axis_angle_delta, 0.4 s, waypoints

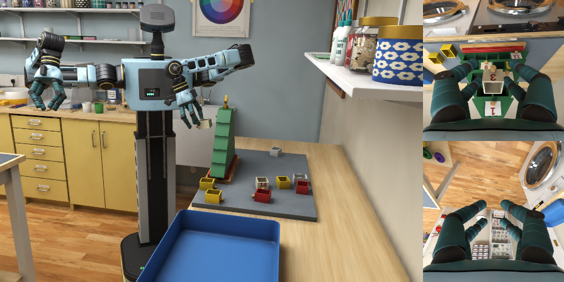R 424 -441 1180, 40 -13 -91, 30 95 0, 22, tips 18 -19 131, 19 20 131, -19 19 131, -19 -19 131. L 393 88 1088, 22 36 -91, -84 54 1, 48, tips 19 32 131, 19 -32 131, -19 -26 133, -19 25 133. Base. Camera 1660 -270 1417, -91 30 -30, 31 95 2

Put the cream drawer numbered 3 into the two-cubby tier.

right position: 0.0 0.0 0.0; gripper: 2.3; ring: 0.0 0.0 0.0
left position: 2.2 -0.4 -0.3; rotation: -0.03 -0.10 -0.99 7.1; gripper: 4.8; thumb: 0.0 0.1 0.1; index: 0.0 0.0 0.0; middle: 0.0 1.3 -0.3; ring: 0.0 -1.3 -0.3
base: 0.0 0.0 0.0
